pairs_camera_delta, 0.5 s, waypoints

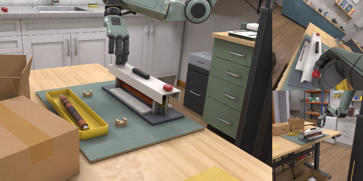R -64 -121 1123, -6 93 36, 25 36 -90, 22, tips 19 34 148, 31 75 150, 8 75 149, -13 48 77. Base. Camera 421, 5 -93 -36

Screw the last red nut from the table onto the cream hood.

position x=+0 y=+0 z=-1 rotation rx=-1.9 ry=+30.1 rz=+11.4 grip=-16 thumb thumb_x=+2 thumb_y=+14 thumb_z=-4 index index_x=-1 index_y=-7 index_z=-2 middle middle_x=+0 middle_y=-5 middle_z=-2 ring ring_x=+0 ring_y=+1 ring_z=-6 | base forward=+0 left=+0 turn_left=+0.0
